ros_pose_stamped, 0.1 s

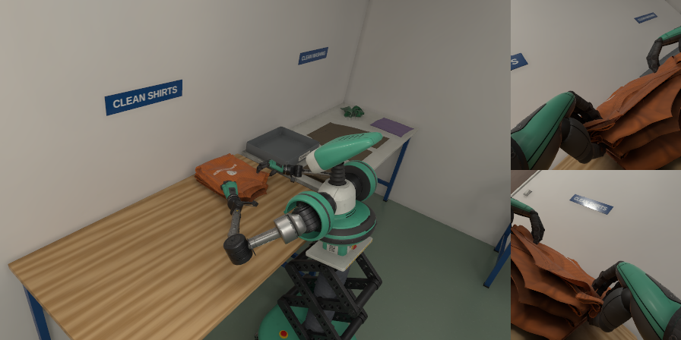R 623 -196 867, 63 47 -61, 48 38 79, 29, tips 7 17 124, 21 60 126, 4 61 126, -13 53 122, -28 55 109. L 616 63 867, 65 -42 -63, -51 36 -78, 31, tips 8 -14 124, 22 -59 127, 3 -60 127, -12 -59 122, -27 -51 109. Base. Camera -441 1274 1964, 51 -69 -51, -75 -65 11
right_pose: {position: {x: 0.6225, y: -0.1965, z: 0.8670}, orientation: {x: 0.395, y: 0.807, z: 0.391, w: 0.201}}
right_gripper: {position: 0.0288}
right_thumb: {thumb_x: 0.0066, thumb_y: 0.0170, thumb_z: 0.1238}
right_index: {index_x: 0.0213, index_y: 0.0604, index_z: 0.1259}
right_middle: {middle_x: 0.0041, middle_y: 0.0613, middle_z: 0.1257}
right_ring: {ring_x: -0.0125, ring_y: 0.0531, ring_z: 0.1219}
right_little: {little_x: -0.0277, little_y: 0.0552, little_z: 0.1093}
left_pose: {position: {x: 0.6157, y: 0.0631, z: 0.8671}, orientation: {x: -0.421, y: 0.798, z: -0.376, w: 0.211}}
left_gripper: {position: 0.0307}
left_thumb: {thumb_x: 0.0078, thumb_y: -0.0140, thumb_z: 0.1238}
left_index: {index_x: 0.0217, index_y: -0.0594, index_z: 0.1268}
left_middle: {middle_x: 0.0035, middle_y: -0.0599, middle_z: 0.1272}
left_ring: {ring_x: -0.0122, ring_y: -0.0589, ring_z: 0.1219}
left_little: {little_x: -0.0272, little_y: -0.0509, little_z: 0.1092}
base: {forward: 0.0000, left: 0.0000, turn_left: 0.000}

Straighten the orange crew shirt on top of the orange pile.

right_pose: {position: {x: 0.6227, y: -0.1926, z: 0.8648}, orientation: {x: 0.395, y: 0.806, z: 0.394, w: 0.197}}
right_gripper: {position: 0.0137}
right_thumb: {thumb_x: 0.0154, thumb_y: 0.0235, thumb_z: 0.1240}
right_index: {index_x: 0.0209, index_y: 0.0572, index_z: 0.1243}
right_middle: {middle_x: 0.0042, middle_y: 0.0594, middle_z: 0.1252}
right_ring: {ring_x: -0.0125, ring_y: 0.0532, ring_z: 0.1221}
left_pose: {position: {x: 0.6149, y: 0.0601, z: 0.8625}, orientation: {x: -0.422, y: 0.799, z: -0.377, w: 0.205}}
left_gripper: {position: 0.0152}
left_thumb: {thumb_x: 0.0147, thumb_y: -0.0214, thumb_z: 0.1239}
left_index: {index_x: 0.0208, index_y: -0.0532, index_z: 0.1244}
left_middle: {middle_x: 0.0037, middle_y: -0.0550, middle_z: 0.1254}
left_ring: {ring_x: -0.0120, ring_y: -0.0586, ring_z: 0.1218}
left_little: {little_x: -0.0271, little_y: -0.0508, little_z: 0.1092}
